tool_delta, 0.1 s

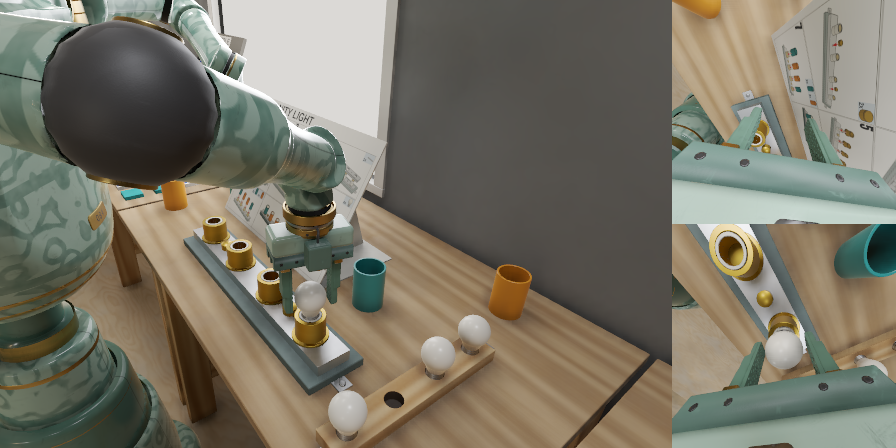R -29 394 499, 0 100 0, 93 0 36, 56. L -213 348 890, 1 100 0, 99 -1 12, 61. Base. Camera 1298, 1 48 88, 100 -2 0

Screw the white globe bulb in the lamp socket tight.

R500501499501500445500 L500500500500500500500 B500500500
